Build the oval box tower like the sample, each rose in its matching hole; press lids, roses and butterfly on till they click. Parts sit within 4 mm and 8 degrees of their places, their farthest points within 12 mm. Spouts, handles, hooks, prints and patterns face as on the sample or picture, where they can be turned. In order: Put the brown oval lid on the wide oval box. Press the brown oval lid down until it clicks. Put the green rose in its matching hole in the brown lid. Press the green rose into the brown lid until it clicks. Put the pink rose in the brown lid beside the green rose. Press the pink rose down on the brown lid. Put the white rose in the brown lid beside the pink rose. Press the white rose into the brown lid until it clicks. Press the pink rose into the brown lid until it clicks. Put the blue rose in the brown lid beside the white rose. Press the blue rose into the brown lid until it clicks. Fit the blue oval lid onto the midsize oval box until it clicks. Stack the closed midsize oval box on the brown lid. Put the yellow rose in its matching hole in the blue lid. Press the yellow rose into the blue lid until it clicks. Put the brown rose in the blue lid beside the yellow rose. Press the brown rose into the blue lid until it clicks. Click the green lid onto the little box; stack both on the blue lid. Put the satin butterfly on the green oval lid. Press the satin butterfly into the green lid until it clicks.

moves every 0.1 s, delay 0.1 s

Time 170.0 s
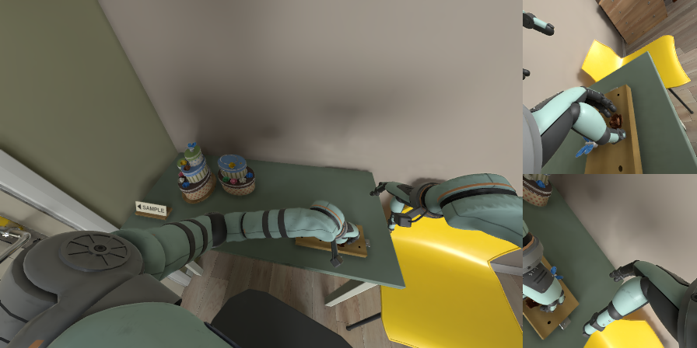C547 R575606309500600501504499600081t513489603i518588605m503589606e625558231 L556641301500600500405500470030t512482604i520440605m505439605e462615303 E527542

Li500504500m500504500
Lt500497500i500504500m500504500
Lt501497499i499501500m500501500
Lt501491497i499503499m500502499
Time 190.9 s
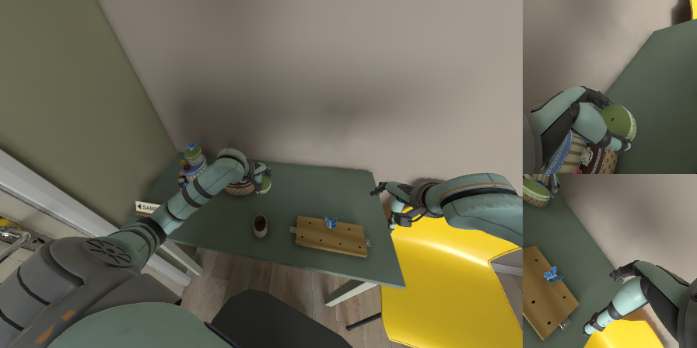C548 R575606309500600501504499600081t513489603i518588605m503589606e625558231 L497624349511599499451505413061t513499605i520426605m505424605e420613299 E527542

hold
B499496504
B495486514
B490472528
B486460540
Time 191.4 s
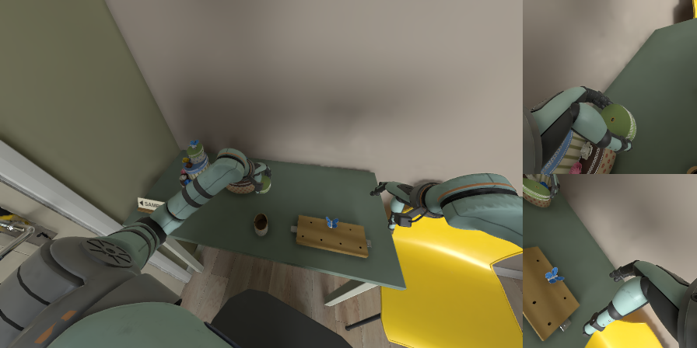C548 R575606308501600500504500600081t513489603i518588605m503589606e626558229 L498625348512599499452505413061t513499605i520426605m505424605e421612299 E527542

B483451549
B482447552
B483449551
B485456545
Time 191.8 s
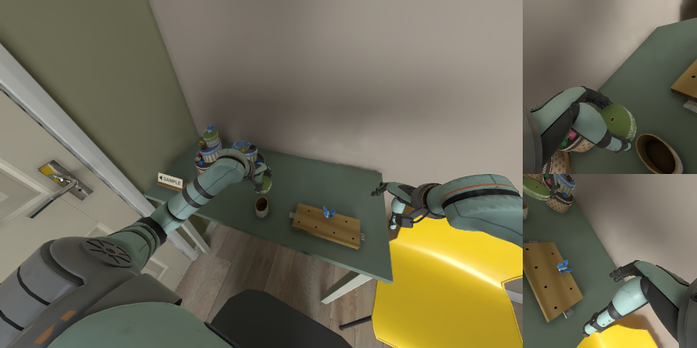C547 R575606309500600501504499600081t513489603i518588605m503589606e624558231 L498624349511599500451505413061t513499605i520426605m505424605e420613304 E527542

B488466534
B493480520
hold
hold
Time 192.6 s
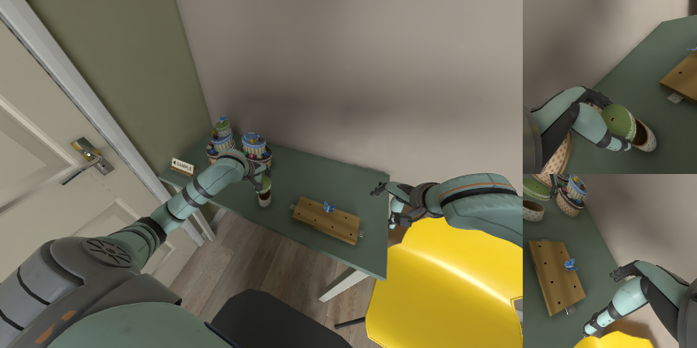C548 R575606309501600501504499600081t513489603i518588605m503589606e626558230 L498625349511599499451505413061t513499605i520426605m505424605e421613299 E527542

hold
hold
hold
L500504499500502500500
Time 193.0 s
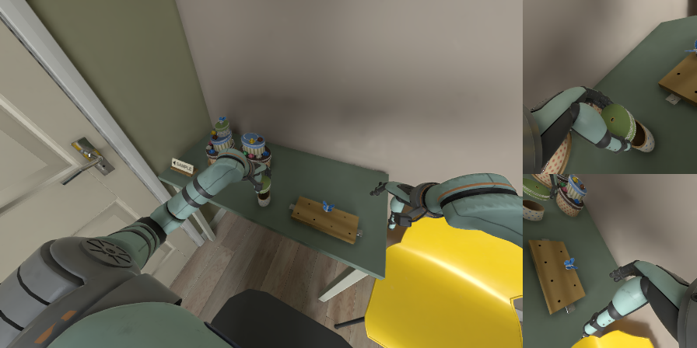C548 R575606309500600501504499600081t513489603i518588605m503589606e625558231 L497624349511599499451505413061t512499605i520426605m505423605e420613299 E527542

L501509497500503500500
L501512497500502500500
L500513498
L500513499
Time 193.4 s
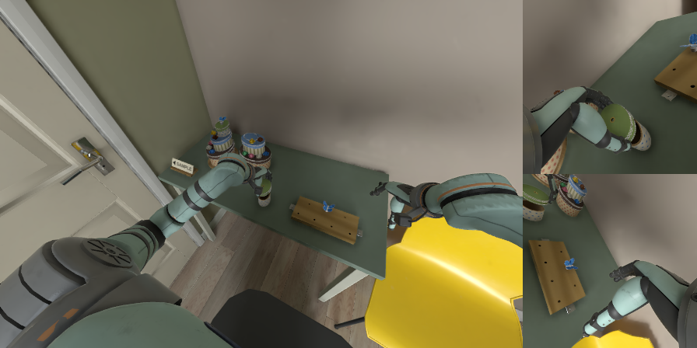C548 R575606309500600501504499600081t513489603i518588605m503589606e625558231 L498629349511599499449505414061t512499605i520426605m505423605e419614298 E527542

L500510499
L500505499t501483500
hold
hold
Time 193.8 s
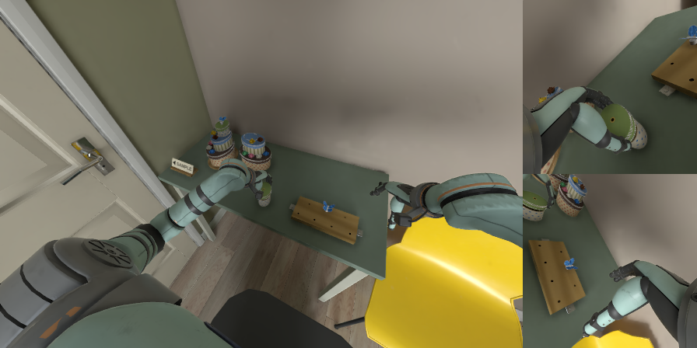C548 R575606309500600501504499600081t513489603i518588605m503589606e625558231 L498633349511599499449505414061t512499605i520426605m505423605e419615295 E527542

hold
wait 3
L499502499t502483500
L499505499500499500500
L500507499
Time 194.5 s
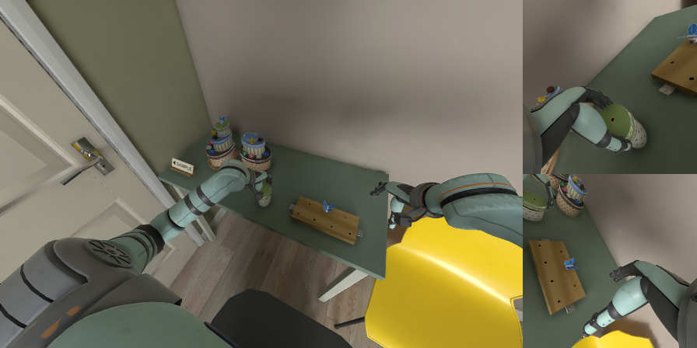C548 R575606309500600501504499600081t513489603i518588605m503589606e625558231 L498634348511599499449505414061t513499605i520426605m505424605e419615295 E527542

L500507499
hold
hold
hold
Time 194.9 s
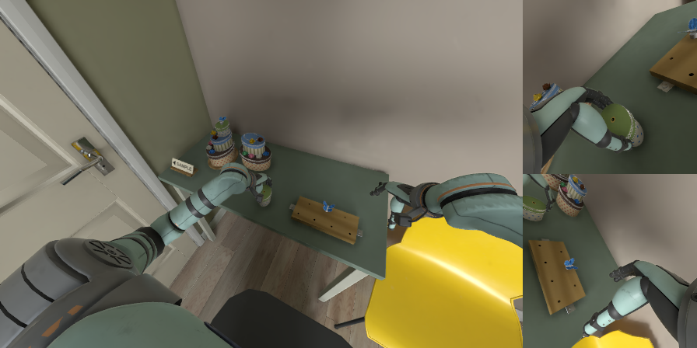C548 R575606309500600501504499600081t513489603i518588605m503589606e625558231 L498637348511599499450505414061t514499605i520426605m505424605e419616294 E527542

L500502499t501473498i499513499m499515498
L500506499t502461493i498519498m499520496
L499508499t502460493
L499508499t502460492i499520498m500521496
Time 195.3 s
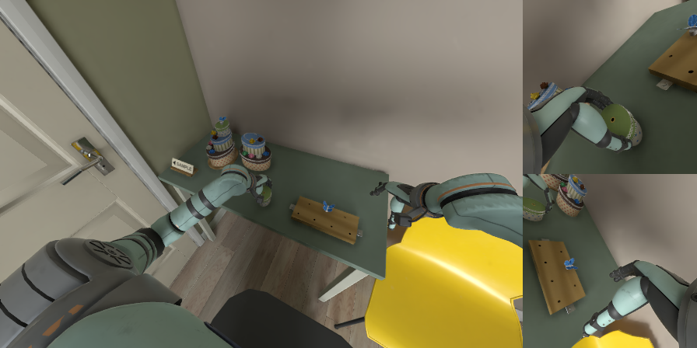C548 R575606309500600501504499600081t513489603i518588605m503589606e625558231 L498639348511599499450505414060t514498605i520427605m504425605e419617293 E527542

L500510499
L500511499
L500511499
hold
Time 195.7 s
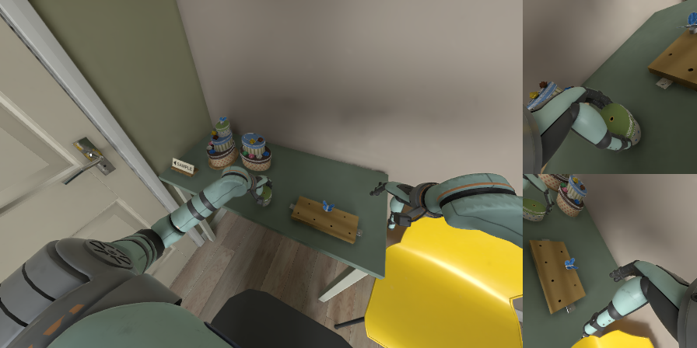C547 R575606310500600501504499600081t513489603i518588605m503589606e626559232 L498640350512599500450506414059t514497604i521427605m504424605e419617294 E527542

hold
L499511499
hold
L499509499t501463494i498517498m500518497
L500501499t501469496i498515499m500515498
L500491500t500473498i498513500m501514499
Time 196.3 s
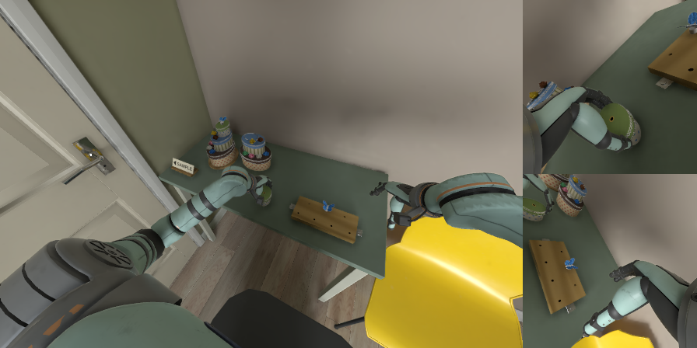C547 R575606310500600501504499600081t513489603i518588605m503589606e625559232 L498640350512599500450506414059t514498604i521427605m505425605e419617294 E527542

L498477504t500476499i499511500m501512499
L497463508t500478499i499510500m500511499
L496461515t500479500
L495464521500499500500t500483500i499507500m500508499
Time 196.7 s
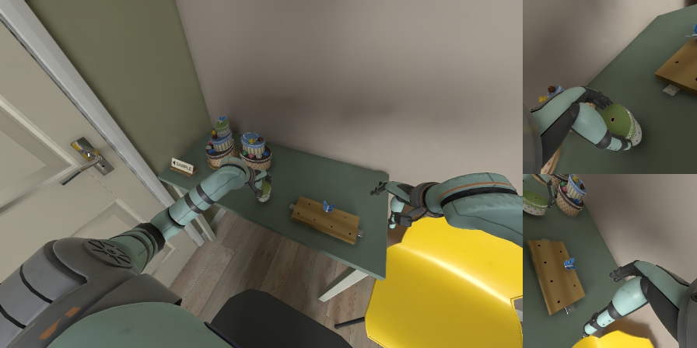C548 R575606309500600501504499600081t513489603i518588605m503589606e625558231 L497631350511599499450505414060t513499605i520427605m505424605e419614297 E527542

L496472519500493500500
L497481515500487500500
L497485514501484500500
L496484514501482500500
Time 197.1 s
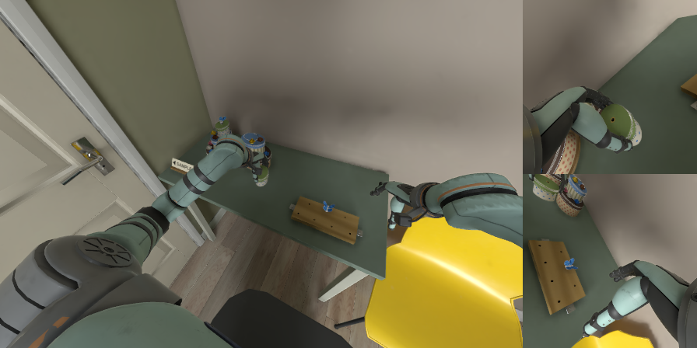C548 R575606309500600501504499600081t513489603i518588605m503589606e625558231 L496619359511599500459504409061t513499605i520427605m505424605e422608306 E527542

L495482517500482500500
L495481520500482500500
L495479524501482500500
L495476527501482500500
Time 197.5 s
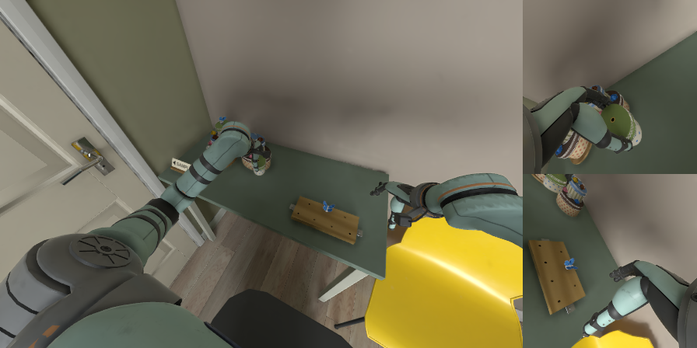C548 R575606309501600501504499600081t513489603i518588605m503589606e625558231 L494612367511599503485505401061t513499605i520427605m505424605e429606311 E527542

L494475529500482500500
L494475529500482501500
L494475529501482501500
L493475529501482500500
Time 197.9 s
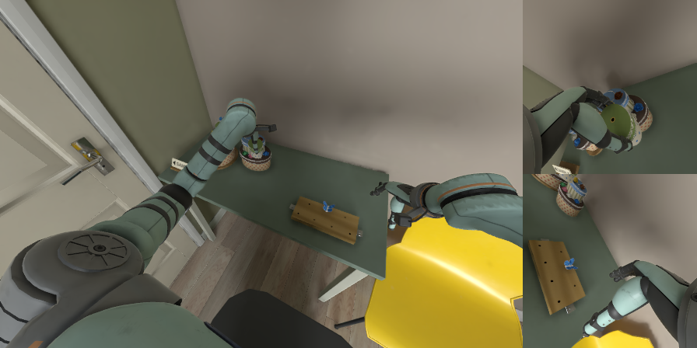C548 R575606309501600501504499600081t513489603i518588605m503589606e625558231 L492602380509599506512504401061t513499605i520427605m505424605e438600319 E527542

L494478526500482500500
L495481523501483501500
L496484521501483501500
L496488518501482500500
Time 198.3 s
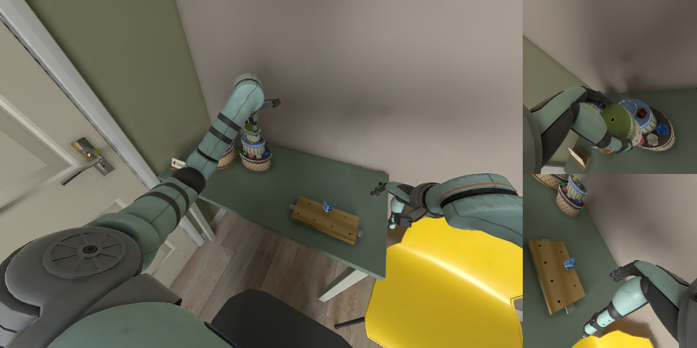C548 R575606309501600501504499600081t513489603i518588605m503589606e625558231 L489593393507599508539505408061t513499605i520426605m505424605e448591325 E527542

L496491515501482500500
L497493514501483500500
L497497517500487500500t501483500m500509499
L495502520500492500500
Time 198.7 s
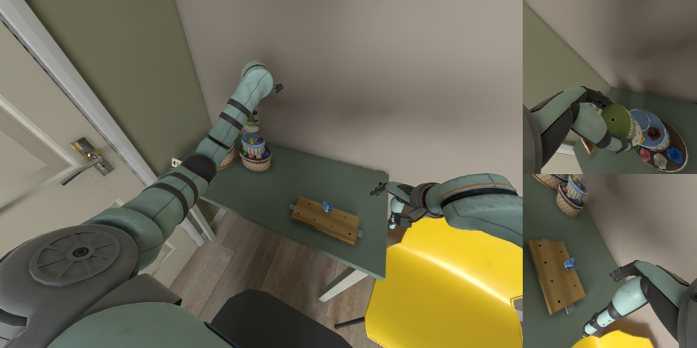C548 R575606309500600501504499600081t513489603i518588605m503589606e625558231 L488589401505599510562505422061t513499605i520426605m505424605e457584328 E527542

L494513520
L495524517
L497526509
L498521502
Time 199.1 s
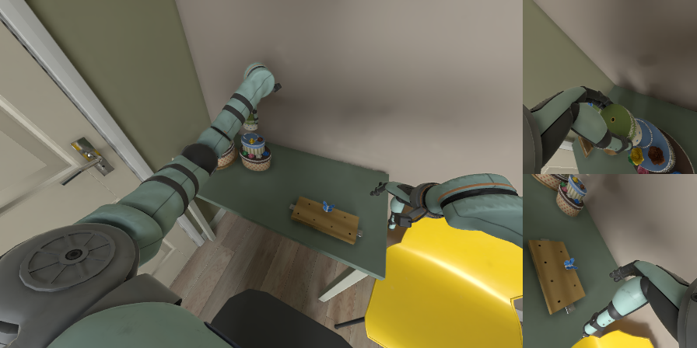C548 R575606309500600501504499600081t513489603i518588605m503589606e625558231 L486595410504599510568505427061t514499605i520426605m505424605e458578330 E527542

L499511499501500500500
hold
hold
hold
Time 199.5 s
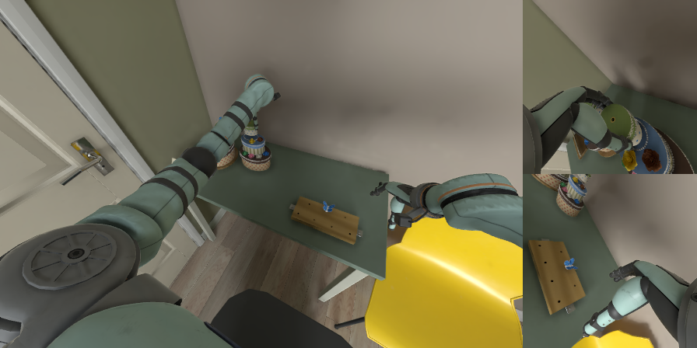C548 R575606309500600501504499600081t513489603i518588605m503589606e625558231 L486601411504599510568505427061t514499605i520426605m505424605e457580330 E527542

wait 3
L498502499
L496507499
L497509499
L499509499
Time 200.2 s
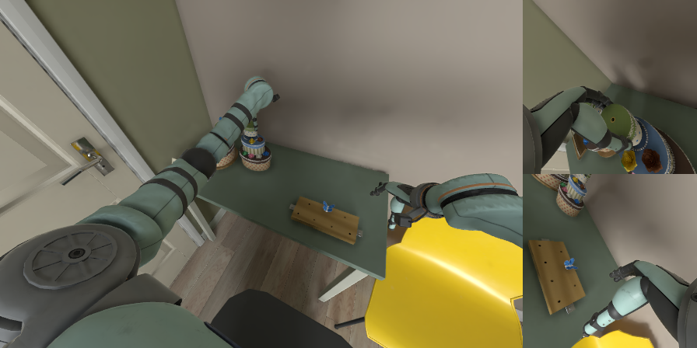C548 R575606309500600501504499600081t513489603i518588605m503589606e625558231 L485603411504599510568505427061t514499605i520426605m505424605e457581329 E527542

L499509498
L500507498
L500503498
hold
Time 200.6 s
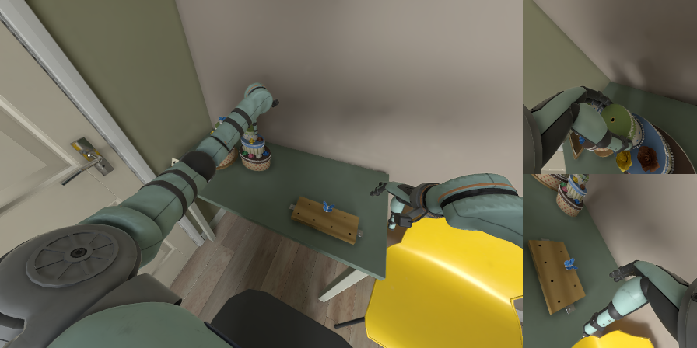C548 R575606309500600501504499600081t513489603i518588605m503589606e625558231 L485608411504599511568505427061t514499605i520426605m505424605e456582329 E527542

hold
hold
L500501498t500491500i500504500m500504500
L501501497t500499500i500500501m500500501
Lt500501500i500499500m500499500
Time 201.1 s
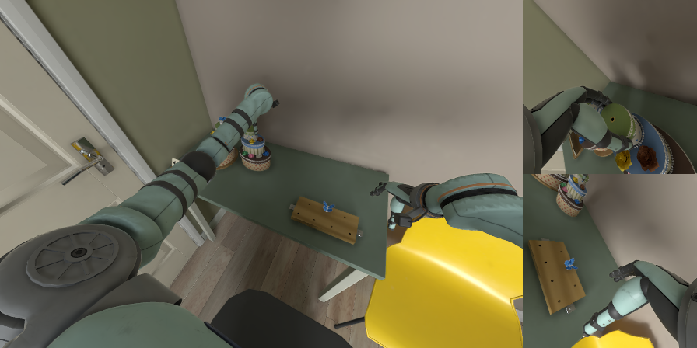C548 R575606309500600501504499600081t513489603i518588605m503589606e625558231 L485608411504599511568505427062t514499605i520426605m505423605e456583329 E527542

Lt500502500i500499500m500499500
Lt500502501i500499500m500499500
Lt500503500i500498500m500498500
Lt500508499i500490500m500491500
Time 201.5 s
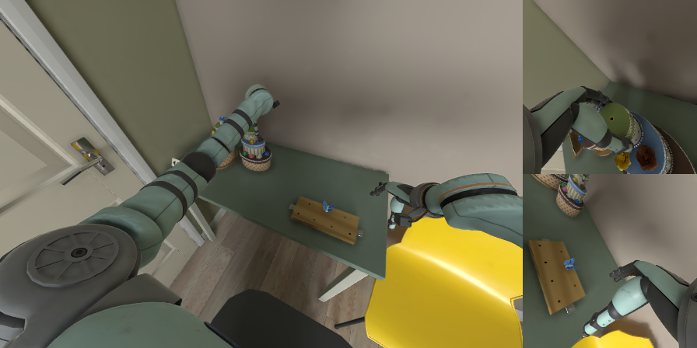C548 R575606309500600501504499600081t513489603i518588605m503589606e625558231 L485608410504599511568505427067t514502605i521423606m505421605e456583329 E527542

Lt499506499
hold
Lt499501500
hold
hold
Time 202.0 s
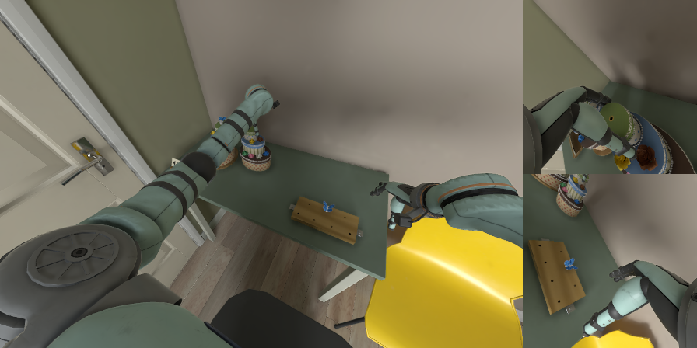C548 R575606309500600501504499600081t513489603i518588605m503589606e625558231 L485608410504599511568505427081t513508604i521414605m505413605e456583328 E527542

hold
L500488499e500492503
L500478499
L499476498
L499479498
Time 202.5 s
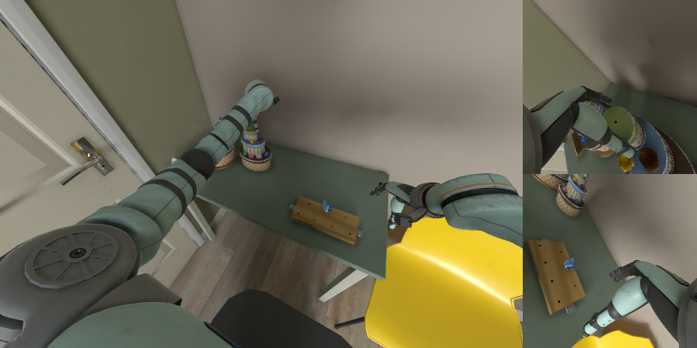C548 R575606309500600501504499600081t513489603i518588605m503589606e625558231 L485604410504599511568505427081t513508604i521414605m505413605e456581329 E527542

L500487498
hold
hold
L499499499
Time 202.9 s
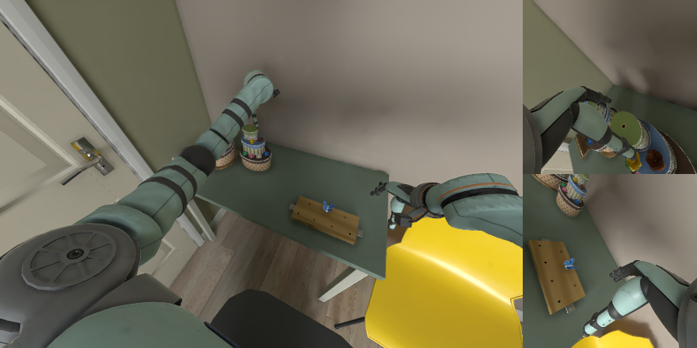C548 R575606309500600501504499600081t513489603i518588605m503589606e625558231 L485599410504599511568505427081t513508604i521414605m505413605e457579330 E527542

hold
Li498499500m500506500
Lt500501499i496498499m499527495
Li494498499m499545477
Lt499502499i494497498m500542462
